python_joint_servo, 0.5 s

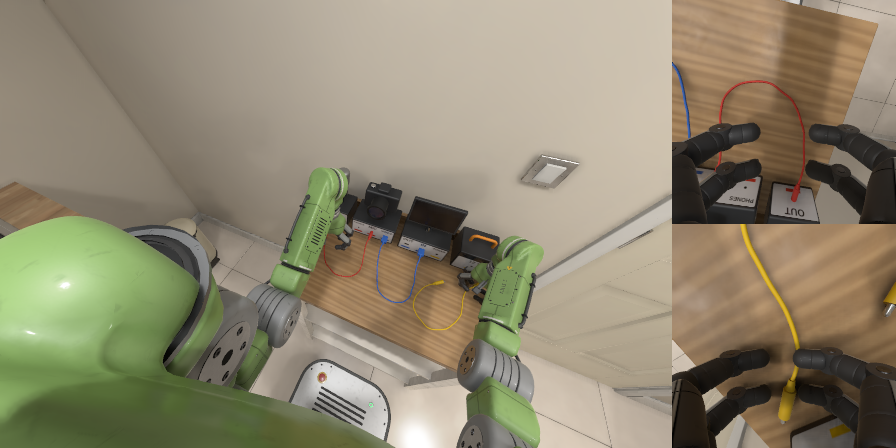R joints 9 12 32 56 137 124 66, 559 -274 -3, 0 0 -100, 48 88 0, 18, tips 18 -19 130, 18 15 128, -18 20 130, -18 -20 130. L joints 3 -28 87 54 118 151 35, 458 216 130, 0 0 -100, -17 98 0, 40, tips 19 28 131, 18 -28 131, -18 -28 131, -18 28 131. Torso joints 747. Base. Camera 100 31 747, 56 26 -79, 42 -91 0
right.servo_j([0.157, 0.203, 0.564, 0.974, 2.388, 2.159, 1.158])
right.gripper.move(0.018)
right.move_thumb(0.018, -0.019, 0.130)
right.move_index(0.018, 0.015, 0.128)
right.move_middle(-0.018, 0.020, 0.130)
right.move_ring(-0.018, -0.020, 0.130)
left.servo_j([0.050, -0.489, 1.527, 0.951, 2.053, 2.631, 0.608])
left.gripper.move(0.040)
left.move_thumb(0.019, 0.028, 0.131)
left.move_index(0.018, -0.028, 0.131)
left.move_middle(-0.018, -0.028, 0.131)
left.move_ring(-0.018, 0.028, 0.131)
torso.move(0.747)
base.move(0.000, 0.000, 0.000)

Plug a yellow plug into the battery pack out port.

right.servo_j([0.155, 0.200, 0.562, 0.976, 2.389, 2.156, 1.163])
right.gripper.move(0.013)
right.move_thumb(0.019, -0.013, 0.128)
right.move_index(0.018, 0.011, 0.127)
right.move_middle(-0.018, 0.012, 0.127)
right.move_ring(-0.018, -0.011, 0.127)
left.servo_j([0.050, -0.487, 1.527, 0.949, 2.053, 2.631, 0.607])
